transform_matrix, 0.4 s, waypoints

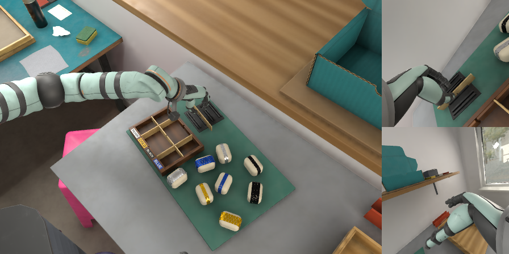R 452 -254 400, 69 56 -45, 67 -73 12, 81, tips 13 -10 103, 18 89 104, 3 90 105. L 648 226 54, 7 1 -100, -99 -8 -7, 13, tips 13 -26 104, 17 -52 105, 4 -52 105. Base. Camera 406 -331 863, 20 52 -83, 90 -43 -6
right matrix: 0.263 0.670 0.695 0.452 0.386 -0.733 0.560 -0.254 0.884 0.121 -0.451 0.400; gripper: 0.081; thumb: 0.013 -0.010 0.103; index: 0.018 0.089 0.104; middle: 0.003 0.090 0.105
left matrix: 0.078 -0.994 0.072 0.648 -0.997 -0.078 0.006 0.226 0.000 -0.073 -0.997 0.054; gripper: 0.013; thumb: 0.013 -0.026 0.104; index: 0.017 -0.052 0.105; middle: 0.004 -0.052 0.105
base: 0.000 0.000 0.000

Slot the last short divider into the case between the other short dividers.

right matrix: 0.261 0.670 0.695 0.452 0.387 -0.732 0.561 -0.254 0.884 0.122 -0.450 0.400
left matrix: 0.109 -0.991 0.078 0.651 -0.994 -0.109 0.006 0.225 0.003 -0.078 -0.997 0.052; gripper: 0.014; thumb: 0.012 -0.026 0.104; index: 0.018 -0.052 0.105
